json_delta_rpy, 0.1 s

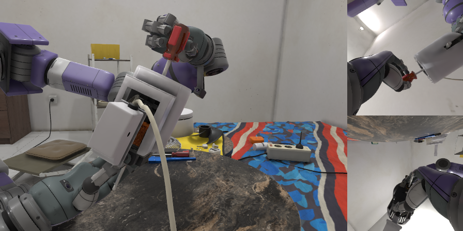R 702 108 239, 55 46 69, -41 88 -26, 75, tips 23 4 124, 21 95 126, 5 94 125, -12 93 121. L 730 173 398, 70 -71 0, 67 66 -34, 19, tips 15 -29 124, 23 -63 125, 7 -63 124, -10 -43 55. Camera 960 -124 375, -60 77 -23, 79 62 2

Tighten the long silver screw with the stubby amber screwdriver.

{"right": {"position": {"x": 0.1, "y": -0.1, "z": 0.0}, "grip": 0.63}, "left": {"position": {"x": 0.7, "y": 0.3, "z": 2.2}, "grip": 0.04}}
